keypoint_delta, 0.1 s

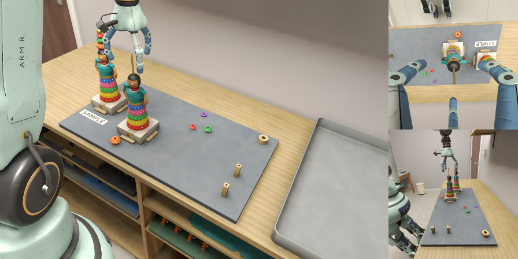R -152 376 716, 0 100 0, -45 0 89, 109, tips 0 -65 146, 53 31 147, -53 31 147. Base. Camera 678, 4 67 75, 100 -7 0

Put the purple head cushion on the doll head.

R504486502491500516508500483t500508500i489494500m511494500 B500500500
